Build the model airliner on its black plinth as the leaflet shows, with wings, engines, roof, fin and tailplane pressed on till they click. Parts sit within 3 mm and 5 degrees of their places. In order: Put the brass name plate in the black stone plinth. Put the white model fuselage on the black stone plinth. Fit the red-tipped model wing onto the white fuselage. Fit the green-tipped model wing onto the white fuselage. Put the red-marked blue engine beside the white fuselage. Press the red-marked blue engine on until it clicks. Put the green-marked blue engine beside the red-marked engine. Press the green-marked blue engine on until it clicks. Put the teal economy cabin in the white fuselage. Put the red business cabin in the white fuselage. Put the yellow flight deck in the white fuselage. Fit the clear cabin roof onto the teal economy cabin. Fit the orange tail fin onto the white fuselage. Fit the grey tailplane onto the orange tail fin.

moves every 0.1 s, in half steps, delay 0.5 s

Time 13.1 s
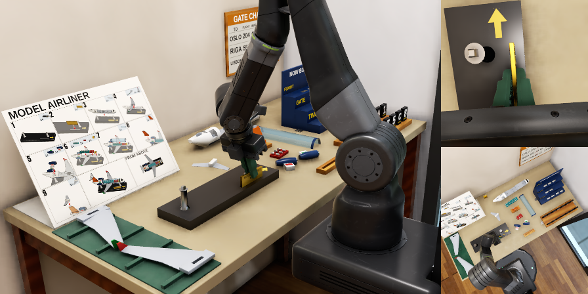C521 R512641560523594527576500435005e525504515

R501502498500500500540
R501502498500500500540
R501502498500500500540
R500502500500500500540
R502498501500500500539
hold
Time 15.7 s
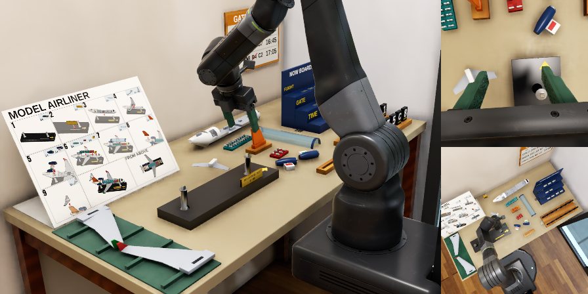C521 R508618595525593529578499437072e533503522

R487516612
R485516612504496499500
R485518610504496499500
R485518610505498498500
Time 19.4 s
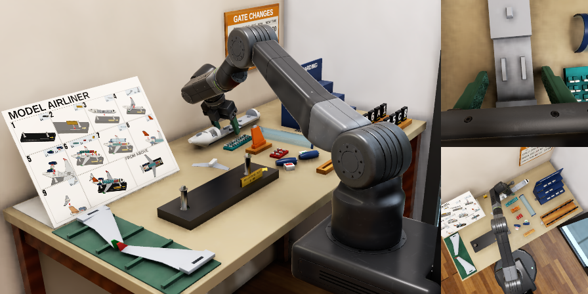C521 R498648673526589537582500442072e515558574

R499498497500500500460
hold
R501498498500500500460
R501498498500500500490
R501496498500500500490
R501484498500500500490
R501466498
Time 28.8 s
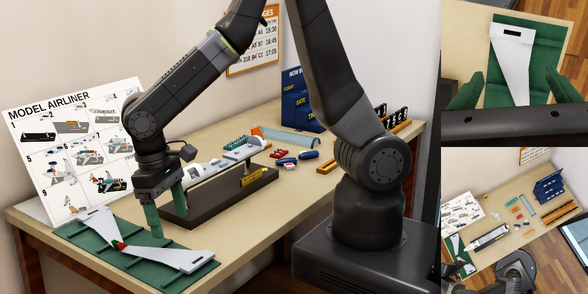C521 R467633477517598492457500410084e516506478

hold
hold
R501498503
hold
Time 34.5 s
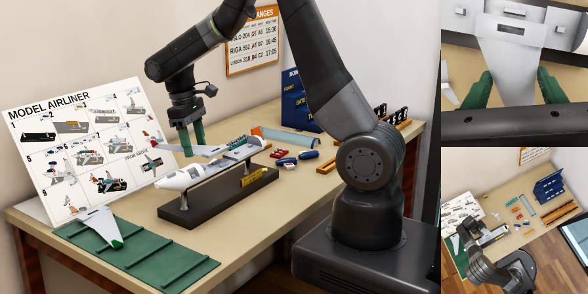C521 R476624559517598492457500410060e520507517

R501498498
R499498497
R499502497
R501506498
R501506498
R503504499
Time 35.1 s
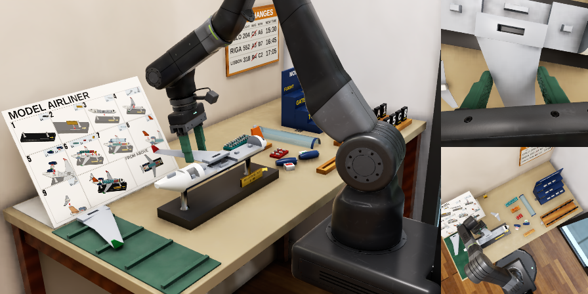C521 R476626559517598492457500410060e519508517

R504502499502500501500
R504502501
R500500500502500505500
R499500497502500507500
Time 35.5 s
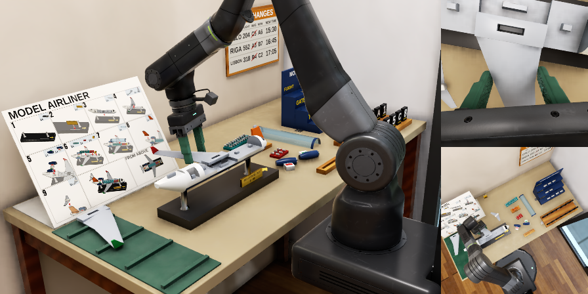C521 R476627559517598492457500410060e518508517

R497498497504500508500
R497498497504500506500
R498498499504500508500
R499500502503502510500
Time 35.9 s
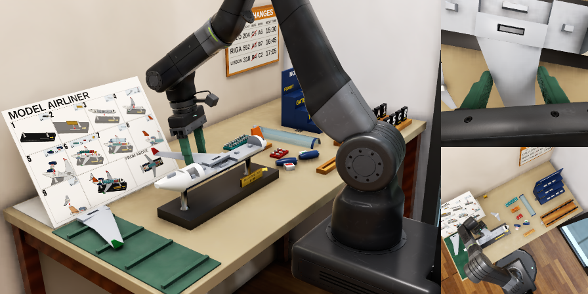C521 R476628559515599493457500410060e518508517

R502502501505502510500
R503502499507500511500
R503500497506500513500
R503498497504500512500
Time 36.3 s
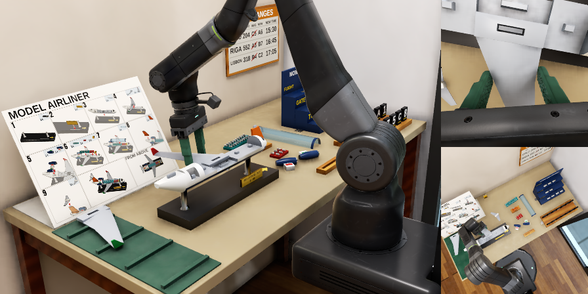C521 R476628559511599496458501409060e520507516

R501500498505500510500
R499500497505500510500
R499498496
R498498493
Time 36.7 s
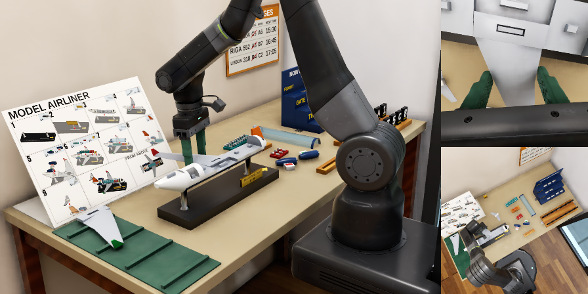C521 R476628559503600500457501410060e523505515

hold
hold
R498500493500502500509
R499498491
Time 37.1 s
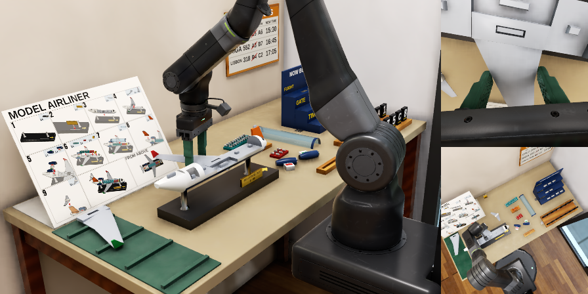C521 R476628559496600502458501409060e525503513

hold
hold
hold
R501500492497502501509
hold
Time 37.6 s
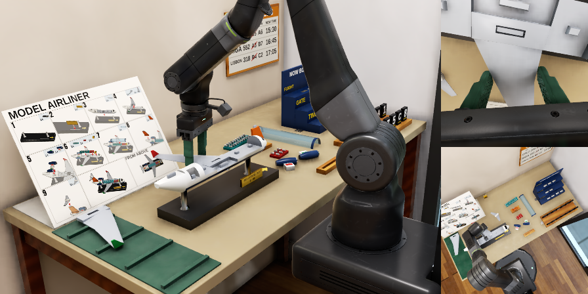C521 R476628559497600503458501409060e525503513

R501500492498502499509
hold
R501500492498500499509
R501498492492500499500
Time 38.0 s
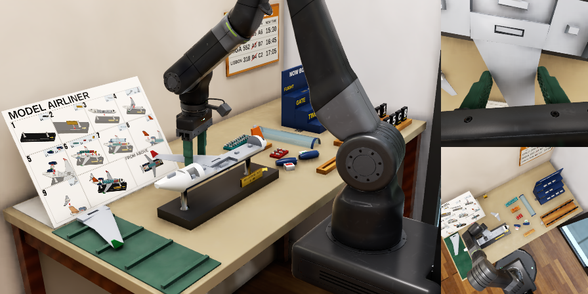C521 R475628559496600503458501409062e526503513

R503496492481500499509
R503494492472500500500
R502492494470500506500
R503492492473494509500
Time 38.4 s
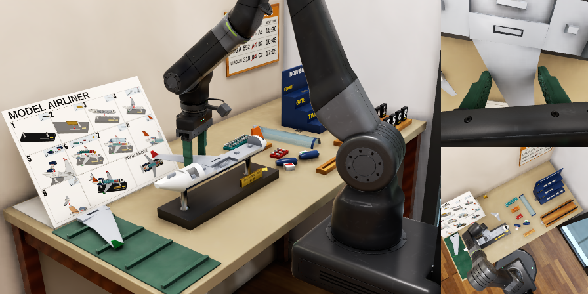C521 R475628559496600503457501410063e526503513

R508492490480480508500
R513496488488470504500
R515498488493466502500
R515500488496466499500
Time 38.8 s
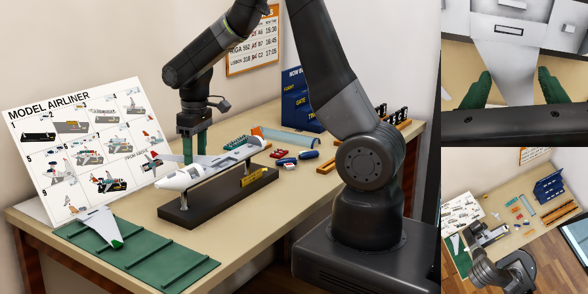C521 R475627558496599490458489410063e525504517

R516500491497466497500
R517500494499466497500
R519500494498464499500
R517498495498464499500
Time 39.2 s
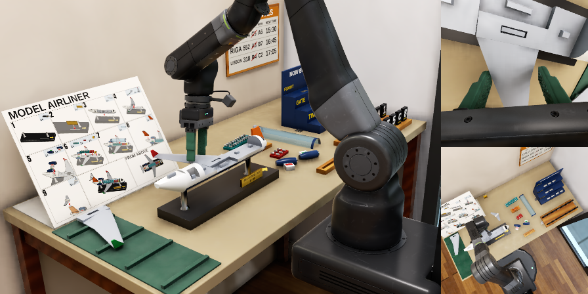C521 R477626558493597478474477406063e526505520

R517498495497464497500
R517500495497464497500
R516500497498466499509
R516498497498466499500
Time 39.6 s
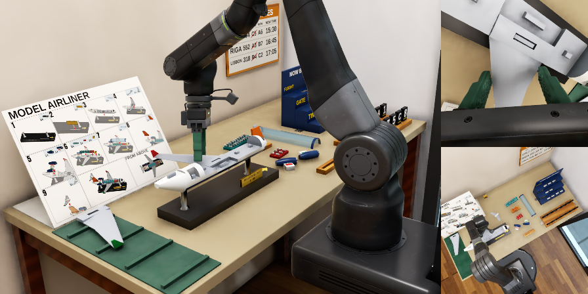C521 R479626558499597477498477403063e525505520

R516498497498464499500
R512502496504472501500
R508504495513486505509
R507504494517494506500
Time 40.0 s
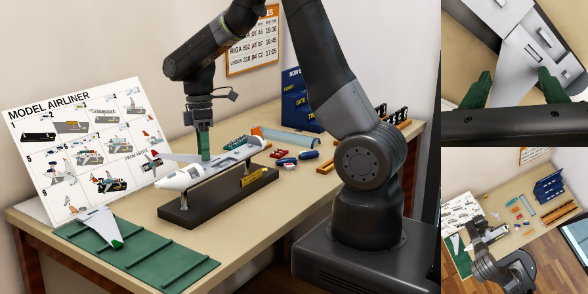C521 R482626558505597477522477405064e525506520

R505502493
hold
hold
R506506496506498502510
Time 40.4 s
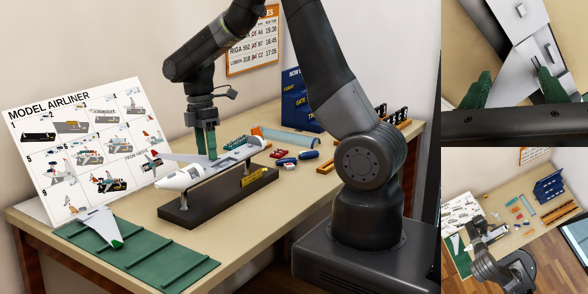C521 R484627559508598482542480411064e525505519

R506506500511500506500
R505506504514506507500
R505508504513510505500
R504514501509506503500
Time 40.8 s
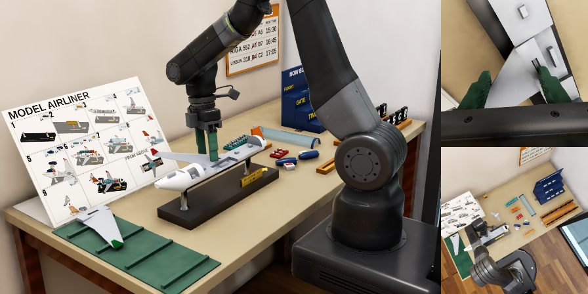C521 R484626559506599488543486411064e526504517

R504520501506502502492
R502524501
R504526501
hold
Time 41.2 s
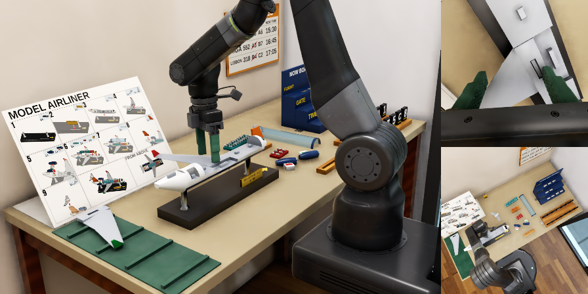C521 R484626559502600494541494409074e529502515

hold
R500518506
R500510506
R502504507
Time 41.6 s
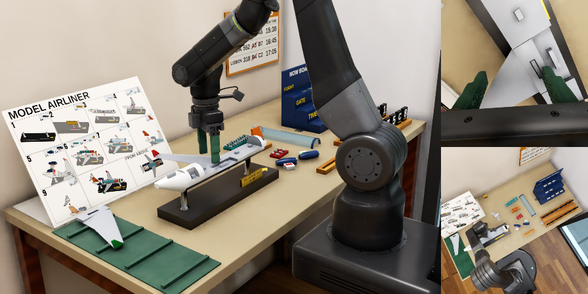C521 R485626559502600495539494408072e529502515

R502500507
R501500504
R501500503504500501500
hold
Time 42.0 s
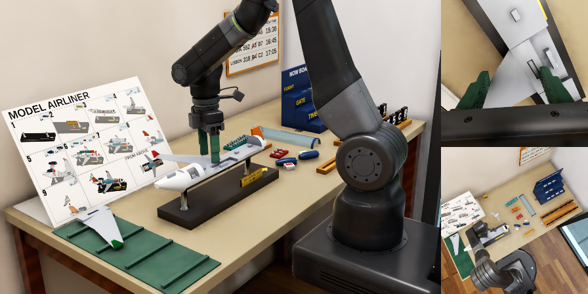C521 R485626558502600494539493408068e529502515

hold
R500492500502500501503
R501480498
R498464495500496500500
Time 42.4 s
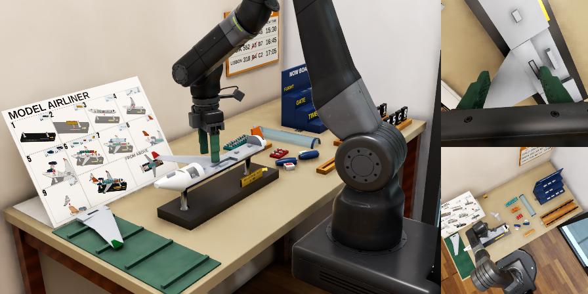C521 R485626559502600496539496408067e529502514

R493452491500490500500
R477456481503478499500
R459470468503464497500
R441488453504448495500
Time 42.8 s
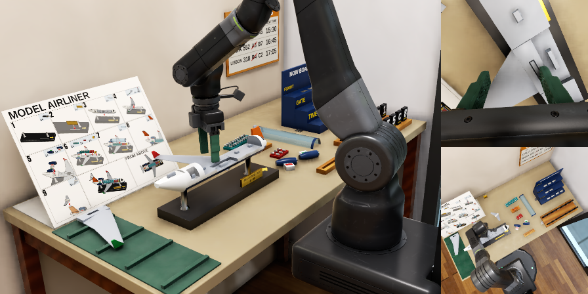C521 R485625559501600497539497408066e531501513

R427500443506438496500
R423508438505432498500
R421510437505432498500
R420508439507432498500
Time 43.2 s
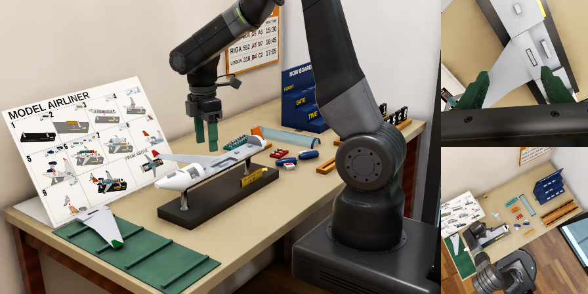C521 R481617556502600498549497413070e533500509

R418508438506432500500
R418508438506430502500
R418508438506430502500
R418508438506432502500
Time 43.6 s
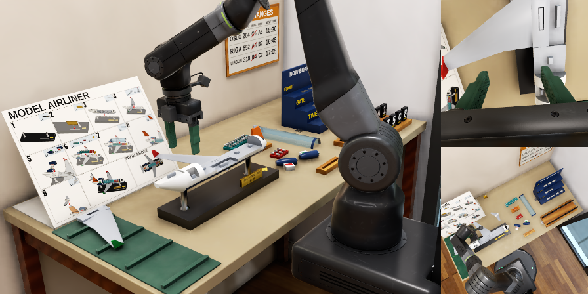C521 R465617545505600504583498444070e524502504

R418508438506432502500
R422512440505436504500
R429518444504442506500
R445532459502454505500
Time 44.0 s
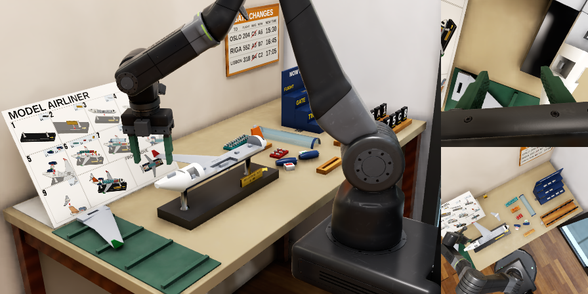C521 R447619532502599511600499492070e515506497

R463548472503468503500
R484558486501484503500
R498560495499494502500
R502546501
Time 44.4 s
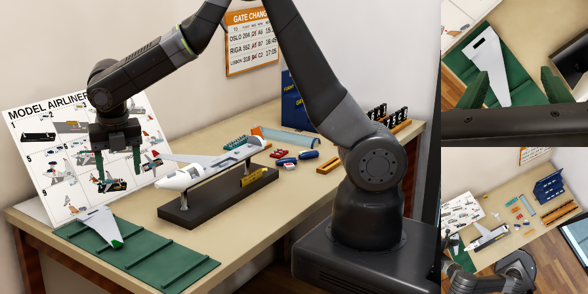C521 R430621519495599514592499540070e506512491

R502530501
R504514501
hold
hold
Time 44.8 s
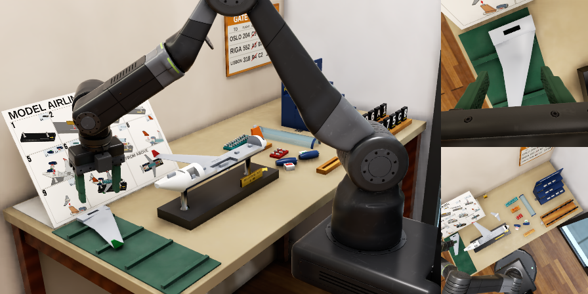C521 R423632513490598515582500557070e499517490

hold
hold
R502506501
R502516501
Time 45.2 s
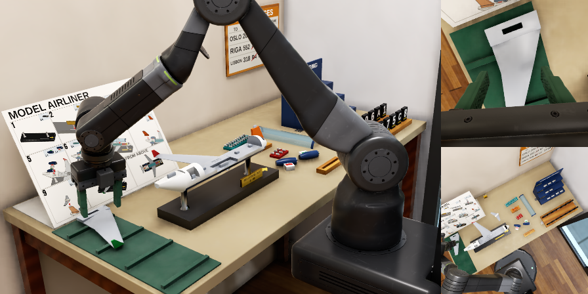C521 R423638513490598514582500558070e496519490

R504528501
R504536501
R504536501
R502530501
R502520501
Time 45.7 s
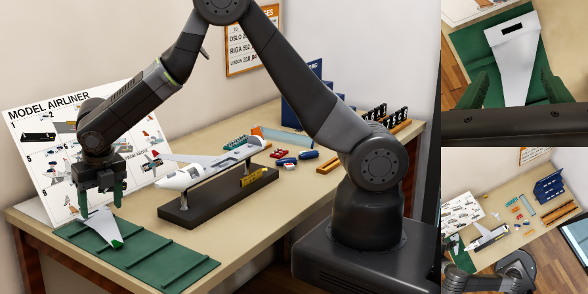C521 R423640513490598514582500558070e496520490

R503512499
hold
hold
hold
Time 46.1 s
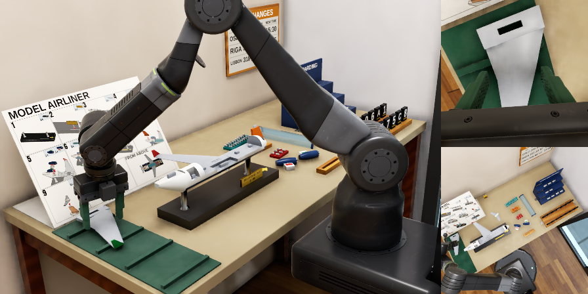C521 R423647514490598514582500557070e492524490

R502498501500500500460
R502498501500500500460
R502498501500500500460
hold
R502498501500500500490
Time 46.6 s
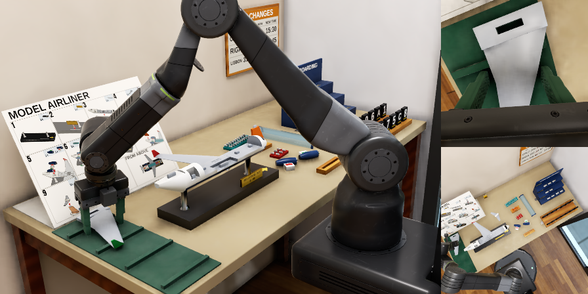C521 R423649513490598514582500558070e491524490

R502498501500500500490
R502490501500500500490
R504478501
R502454501
R503426499
R503404499
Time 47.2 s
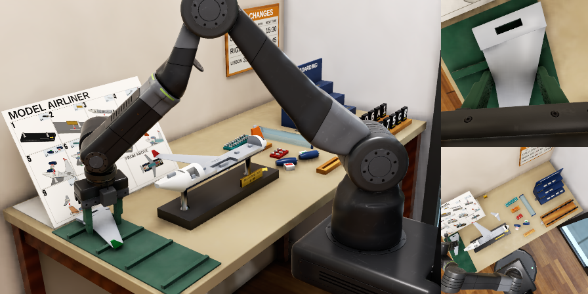C521 R423649514490598514582500558059e491525490

R504394499
R508396503
R513402505
R534422511
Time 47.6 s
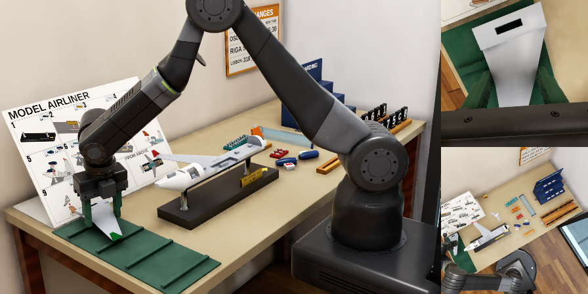C521 R423640514490598514582500558059e496520490

R560448518
R583474524
R599492528
R609500529
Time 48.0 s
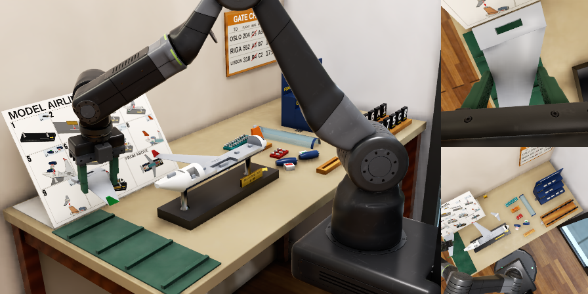C521 R424619514490598514582500558059e507511490

R612504532
R612504532
R610504532
R610502532
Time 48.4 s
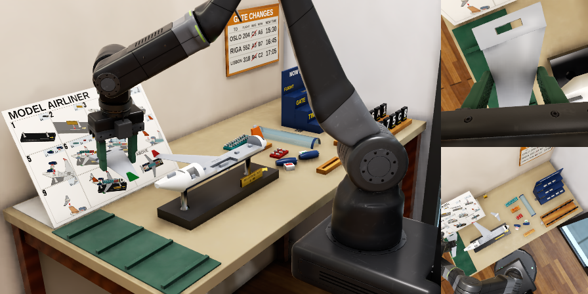C521 R440612518490598514582500558059e521503492

R610504532
R610504532
R610504532
R604508530
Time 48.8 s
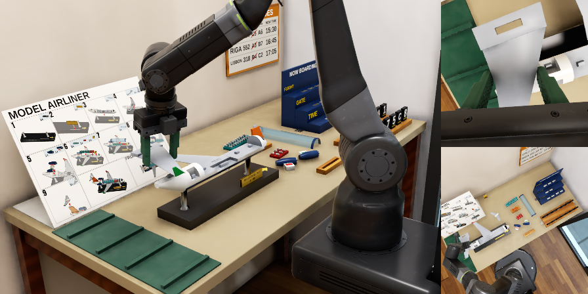C521 R463613525490598514582500558059e537497494

R592516527
R569528521
R543540511
R521544506
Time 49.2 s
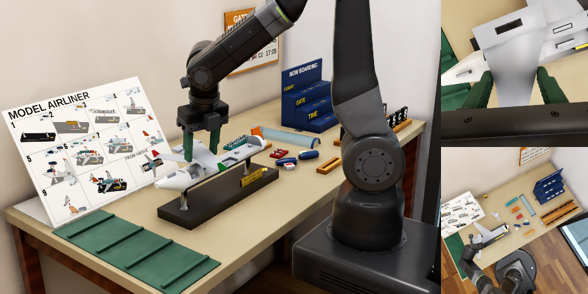C521 R486614532490598514582500558059e553493494

R508534503
R502520501
hold
hold
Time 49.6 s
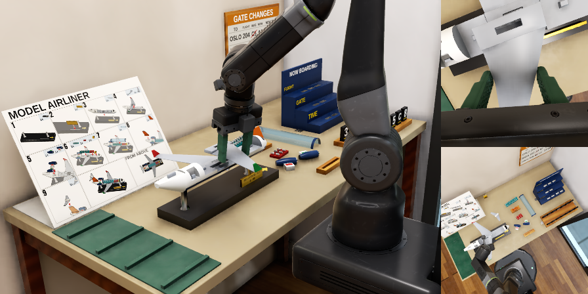C521 R502620536490598514582500558059e558492494

R500500500
hold
R500502500
R500504500
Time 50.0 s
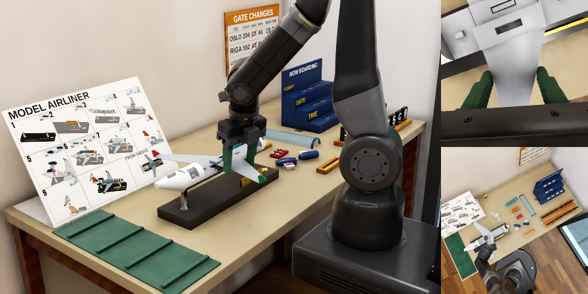C521 R503625536490598514582500558059e553493496

R502506501
R502508501
R500508500
R500508500
